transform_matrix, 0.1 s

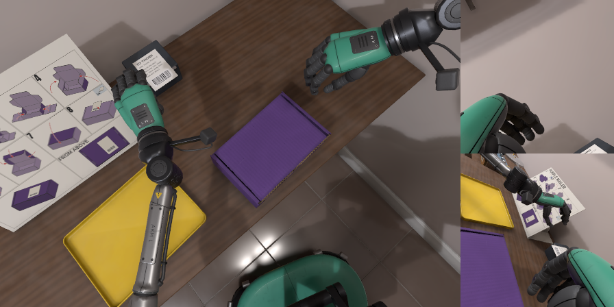R 611 -136 975, 7 17 -98, 32 93 19, 13, tips 15 33 124, 21 61 125, 4 61 126, -13 61 122, -28 63 110. L 778 202 938, 78 -4 -63, -63 -10 -77, 37, tips 15 -20 124, 21 -73 126, 4 -73 125, -12 -73 122, -28 -76 109. Base. Camera 404 130 1449, 30 -8 -95, -37 -93 -3
right matrix: -0.944 0.321 0.072 0.611 0.329 0.928 0.173 -0.136 -0.011 0.187 -0.982 0.975; gripper: 0.013; thumb: 0.015 0.033 0.124; index: 0.021 0.061 0.125; middle: 0.004 0.061 0.126; ring: -0.013 0.061 0.122; little: -0.028 0.063 0.110
left matrix: 0.031 -0.629 0.777 0.778 -0.995 -0.095 -0.038 0.202 0.098 -0.772 -0.628 0.938; gripper: 0.037; thumb: 0.015 -0.020 0.124; index: 0.021 -0.073 0.126; middle: 0.004 -0.073 0.125; ring: -0.012 -0.073 0.122; little: -0.028 -0.076 0.109
base: 0.000 0.000 0.000

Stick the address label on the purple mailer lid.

right matrix: -0.944 0.321 0.071 0.612 0.329 0.928 0.175 -0.138 -0.009 0.189 -0.982 0.975; middle: 0.004 0.061 0.125
left matrix: 0.031 -0.629 0.777 0.779 -0.995 -0.093 -0.036 0.200 0.095 -0.772 -0.629 0.938; ring: -0.012 -0.074 0.122
base: 0.004 0.026 -0.055
